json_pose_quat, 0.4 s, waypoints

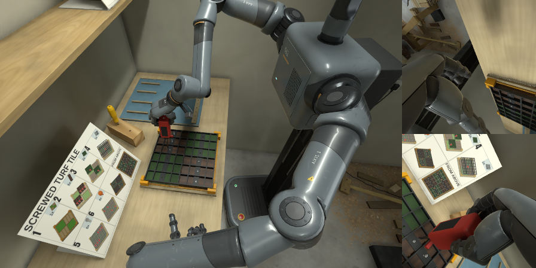R 576 -28 1102, 2 -28 -96, 99 11 -2, 34, tips 26 20 123, 26 73 125, 6 69 124, -14 43 57. L 487 367 1037, -3 -97 -24, 76 -18 63, 94, tips 17 8 123, 29 -101 125, 6 -103 125, -13 -40 67. Base. Camera 448 561 1726, -3 -63 -77, -100 5 0
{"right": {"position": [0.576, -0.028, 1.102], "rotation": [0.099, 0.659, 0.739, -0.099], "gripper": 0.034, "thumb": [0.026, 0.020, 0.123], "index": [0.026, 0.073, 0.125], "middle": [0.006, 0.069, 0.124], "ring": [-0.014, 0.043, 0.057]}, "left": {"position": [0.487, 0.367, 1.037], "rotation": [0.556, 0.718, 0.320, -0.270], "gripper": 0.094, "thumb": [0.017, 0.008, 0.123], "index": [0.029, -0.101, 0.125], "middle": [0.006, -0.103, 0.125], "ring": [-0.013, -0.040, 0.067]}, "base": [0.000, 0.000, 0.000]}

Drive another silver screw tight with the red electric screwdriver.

{"right": {"position": [0.573, -0.052, 1.117], "rotation": [0.089, 0.735, 0.664, -0.106], "gripper": 0.019, "thumb": [0.025, 0.069, 0.100], "index": [0.024, 0.047, 0.116], "middle": [0.006, 0.046, 0.113], "ring": [-0.013, 0.043, 0.056]}, "left": {"position": [0.486, 0.367, 1.037], "ring": [-0.013, -0.041, 0.067]}}
